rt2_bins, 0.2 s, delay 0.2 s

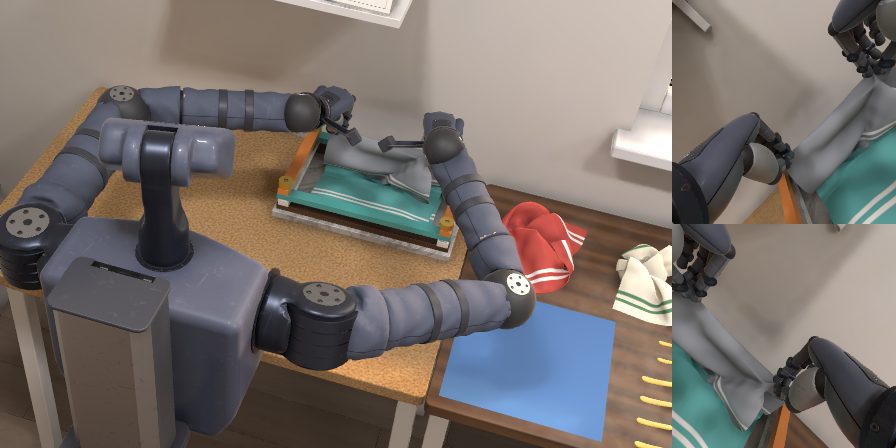R 698 -276 920, 39 0 -92, 90 22 38, 0, tips 15 33 122, 21 45 124, 5 44 124, -13 47 122, -28 49 110. L 697 -89 921, 39 0 -92, -89 25 -38, 0, tips 14 -40 122, 21 -46 124, 2 -46 125, -13 -47 122, -28 -49 110. Base. Camera -839 -427 2144, 71 15 -69, 28 -96 8

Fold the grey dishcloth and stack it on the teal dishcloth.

0 125 128 123 129 135 128 255 128 128 128 128 128 128 128 128 128 128 128 128 128 128 128 124 128 123 128 135 128 255 128 128 128 128 128 128 128 128 128 128 128 128 128 128 128 128 128 128
